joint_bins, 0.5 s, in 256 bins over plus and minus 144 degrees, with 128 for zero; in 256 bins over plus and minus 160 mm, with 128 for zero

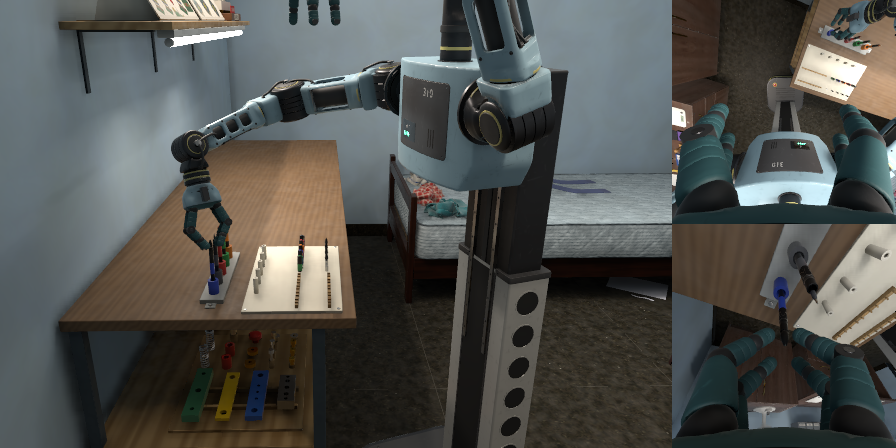R joints 78 44 -94 73 -72 72 14, 532 -204 140, -10 36 -93, -99 -17 4, 17, tips 19 -17 131, 19 17 131, -19 16 131, -19 -16 131. L joints 162 6 -120 68 -19 107 -37, 348 17 620, 0 0 -100, 0 -100 0, 112, tips 19 66 131, 19 -66 131, -19 -66 131, -19 66 131. Torso joints 787. Base. Camera 635 983 614, -30 -89 -35, -95 32 0

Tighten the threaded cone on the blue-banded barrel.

130 115 124 115 120 143 78 39 128 128 128 128 128 128 128 128 128 128 128 128 128 128 128 128 128 128 128 255 128 128 128 128 128 128 128 128 128 128 128 128 128 128 128 128
